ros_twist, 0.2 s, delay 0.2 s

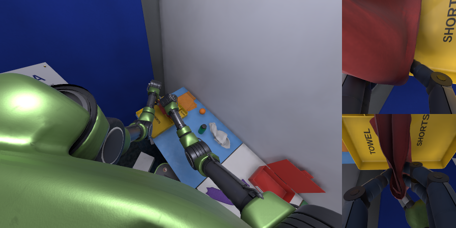R 558 273 239, 16 37 -91, -92 39 0, 2, tips 0 -13 147, 12 6 148, -12 8 148. L 589 370 162, 31 -19 -93, -73 59 -36, 3, tips 0 10 147, 12 -11 148, -12 -9 148. Base. Camera 95 30 1001, 45 21 -87, 42 -91 0

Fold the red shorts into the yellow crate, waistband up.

right_twist: {linear: {x: 0.002, y: 0.002, z: -0.007}, angular: {x: 0.14, y: -0.05, z: 0.00}}
right_gripper: {position: 0.000}
right_thumb: {thumb_x: 0.000, thumb_y: 0.000, thumb_z: 0.000}
right_index: {index_x: 0.000, index_y: 0.000, index_z: 0.000}
right_middle: {middle_x: 0.000, middle_y: 0.000, middle_z: 0.000}
left_twist: {linear: {x: 0.017, y: 0.017, z: 0.025}, angular: {x: 0.11, y: -0.15, z: 0.05}}
left_gripper: {position: 0.000}
left_thumb: {thumb_x: 0.000, thumb_y: 0.000, thumb_z: 0.000}
left_index: {index_x: 0.000, index_y: 0.000, index_z: 0.000}
left_middle: {middle_x: 0.000, middle_y: 0.000, middle_z: 0.000}
cmd_vel: {linear: {x: 0.000, y: 0.000}, angular: {z: 0.00}}
